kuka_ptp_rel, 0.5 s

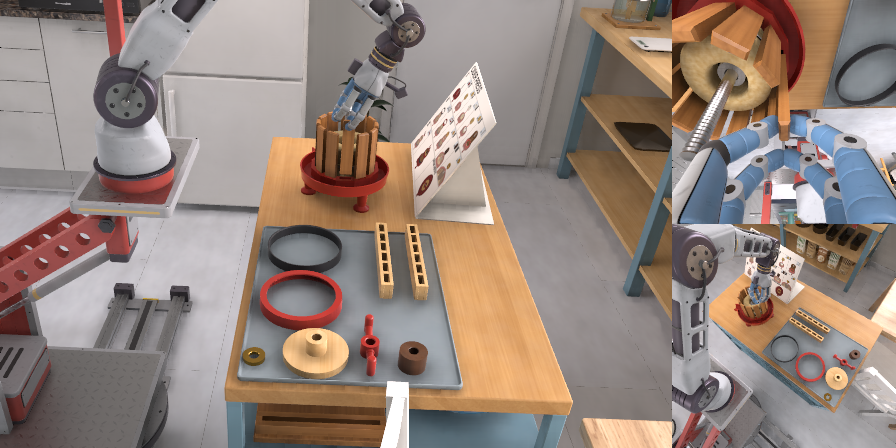R joints -12 33 96 5 79 99, 683 116 235, -47 0 -88, 1 -100 0, 3, tips 19 -9 146, 18 10 146, -18 4 145, -18 -5 145. Torso joints 503. Base. Camera 645 -1350 859, 2 85 -53, 100 1 5

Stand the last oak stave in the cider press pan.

PTP_REL {A1 -0.81, A2 1.21, A3 0.60, A4 -0.55, A5 -1.84, A6 0.05}
GRIP(0.4)
